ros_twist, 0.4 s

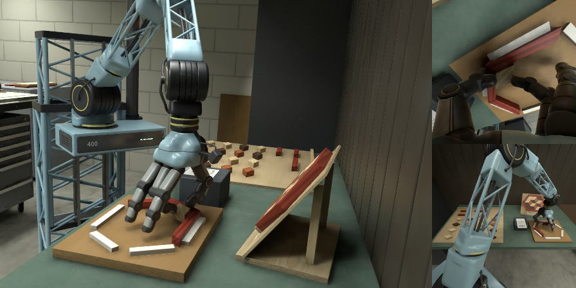R 753 -77 45, 0 0 -100, 13 -99 0, 26, tips 0 -26 158, 30 109 169, 0 24 160, -30 108 169. Base. Camera 1388 -509 361, -76 62 -21, 62 78 6

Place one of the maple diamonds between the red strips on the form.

twist: {linear: {x: 0.000, y: 0.000, z: 0.000}, angular: {x: 0.00, y: 0.00, z: 0.00}}
gripper: {position: 0.023}
thumb: {thumb_x: 0.000, thumb_y: -0.003, thumb_z: 0.003}
index: {index_x: 0.000, index_y: -0.004, index_z: 0.000}
middle: {middle_x: 0.000, middle_y: 0.005, middle_z: 0.003}
ring: {ring_x: 0.000, ring_y: 0.000, ring_z: 0.000}
cmd_vel: {linear: {x: 0.000, y: 0.000}, angular: {z: 0.000}}
